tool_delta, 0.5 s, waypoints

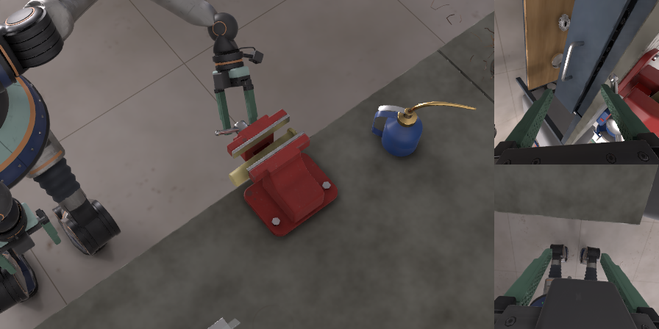R -417 1234 444, 0 100 0, -80 0 -60, 80. L -57 1458 815, 15 59 -79, 70 -63 -34, 79. Camera 2232, -3 90 45, 100 3 0

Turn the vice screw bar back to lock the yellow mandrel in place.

R500500499 L430549459500501499501
